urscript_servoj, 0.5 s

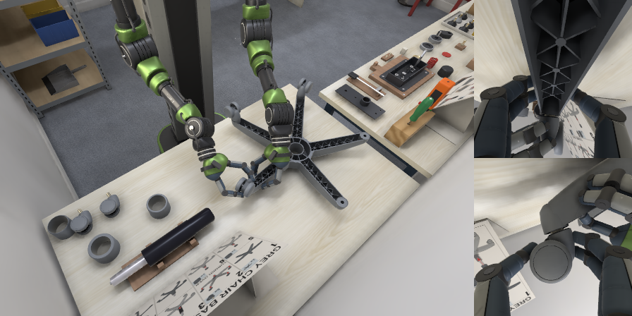R joints -15 -1 81 -45 -27 -37, 629 -62 99, 74 56 -37, -47 83 31, 43, tips 0 -28 144, 12 32 147, -12 32 147. L joints -14 10 73 8 -30 -140, 611 8 54, 18 -58 -79, 96 29 0, 29, tips 0 24 145, 12 -23 146, -12 -23 146. Torso joints 656. Base. Camera 967 -294 855, -49 28 -83, 44 90 4
servoj([-0.2590, -0.0203, 1.4095, -0.7882, -0.4715, -0.6545]) # right
rq_move(168) # right
set_thumb([0.000, -0.028, 0.144]) # right
set_index([0.012, 0.032, 0.147]) # right
set_middle([-0.012, 0.032, 0.147]) # right
servoj([-0.2414, 0.1685, 1.2719, 0.1387, -0.5291, -2.4431]) # left
rq_move(196) # left
set_thumb([0.000, 0.024, 0.145]) # left
set_index([0.012, -0.023, 0.146]) # left
set_middle([-0.012, -0.023, 0.146]) # left
set_torso([0.656])
set_base([0.000, 0.000, 0.0000])

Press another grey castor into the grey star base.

servoj([-0.2629, -0.0324, 1.4641, -0.7358, -0.5152, -0.7245]) # right
rq_move(197) # right
set_thumb([0.000, -0.007, 0.138]) # right
set_index([0.012, 0.010, 0.140]) # right
set_middle([-0.012, 0.012, 0.142]) # right
servoj([-0.2406, 0.1649, 1.2917, 0.1432, -0.5396, -2.4424]) # left
rq_move(225) # left
set_thumb([0.000, 0.001, 0.136]) # left
set_index([0.012, -0.006, 0.140]) # left
set_middle([-0.012, -0.006, 0.141]) # left
set_base([0.000, 0.000, 0.0003])
